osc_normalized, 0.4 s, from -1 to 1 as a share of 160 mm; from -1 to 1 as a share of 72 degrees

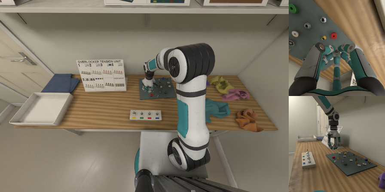R 558 178 98, 1 0 -100, 5 100 0, 22, tips 0 -19 146, 18 -6 147, 11 15 146, -11 15 146, -18 -6 146. Camera 14 191 782, 56 3 -83, 5 -100 0

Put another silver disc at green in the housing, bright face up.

[-0.589, 0.134, -0.002, 0.002, 0.005, -0.022, 0.91, 0.000, 0.000, 0.000, 0.000, 0.000, 0.000, 0.000, 0.000, 0.000, 0.000, 0.000, 0.000, 0.000, 0.000, 0.000]
